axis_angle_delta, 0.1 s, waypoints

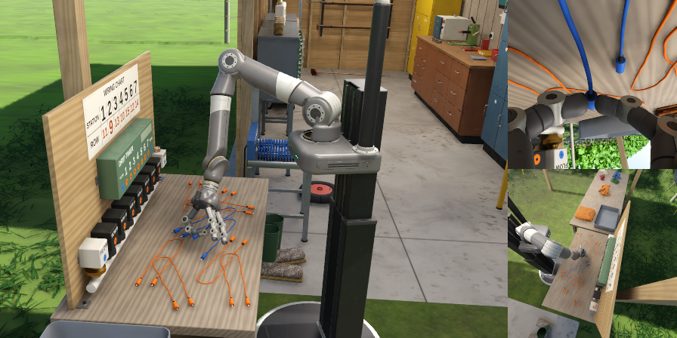R 527 92 67, 30 57 -77, -76 63 16, 6, tips 0 -17 158, 30 105 171, 0 13 161, -30 101 174. Base. Camera 589 1739 1005, -15 -91 -38, -99 15 3

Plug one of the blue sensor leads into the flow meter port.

position: -2.7 -4.6 5.0; rotation: 0.98 0.11 0.16 9.0; gripper: 0.0; thumb: 0.0 2.3 -1.6; index: 0.0 -0.8 0.4; middle: 0.0 -3.4 -2.7; ring: 0.0 -0.6 0.2
base: 0.0 0.0 0.0
